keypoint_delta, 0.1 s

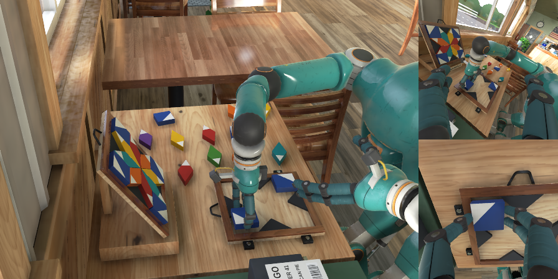R 90 756 836, 1 100 -1, -14 1 99, 53, tips 0 -35 145, 12 34 147, -12 34 147. L 226 503 687, -49 21 84, 77 -35 54, 126, tips 0 75 145, 12 -74 147, -12 -74 147. Base. Camera 801, 0 55 84, 100 -1 0

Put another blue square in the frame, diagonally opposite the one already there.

R500501499497500515502500485t500509499i500492499m500492499 L500500500 B500500500
